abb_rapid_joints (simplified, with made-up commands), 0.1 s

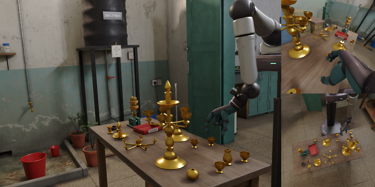R joints -20 74 9 105 64 -50 31, 506 100 105, 39 17 -91, 40 -92 0, 61, tips 14 9 124, 24 85 125, 6 85 125, -10 40 66, -21 40 60. Torso joints 861. Base. Camera 1190 1016 462, -34 -93 -15, -94 35 -5
MoveAbsJ [-19.8,73.8,8.5,104.8,64.2,-50.3,30.6], v10, fine, tool0;
g_MoveTo 60.9;
Set_thumb [14.5,9.2,124.4];
Set_index [23.6,84.9,125.4];
Set_middle [6.3,85.3,125.0];
Set_ring [-9.6,40.3,66.1];
Set_little [-21.0,39.5,59.8];
Set_torso [860.5];
Set_base [0.0,0.0,0.0];

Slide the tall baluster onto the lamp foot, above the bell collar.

MoveAbsJ [-25.0,74.2,10.7,102.1,64.0,-51.0,26.8], v300, fine, tool0;
g_MoveTo 61.3;
Set_thumb [14.6,8.9,124.4];
Set_index [23.6,85.2,125.4];
Set_middle [6.3,85.5,125.0];
Set_ring [-9.7,40.3,65.5];
Set_little [-20.8,39.5,60.0];
